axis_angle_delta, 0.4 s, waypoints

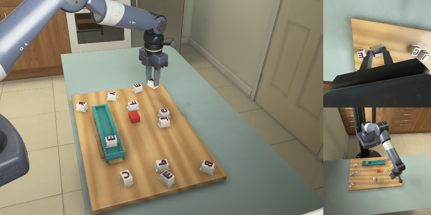R 683 -9 94, 0 0 -100, 3 -100 0, 31. Base. Camera 25 -729 623, 59 59 -56, 73 -68 5

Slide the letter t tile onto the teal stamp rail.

position: -8.3 -4.8 1.2; rotation: 0.00 0.00 -1.00 29.7; gripper: 2.2
base: 0.0 0.0 0.0
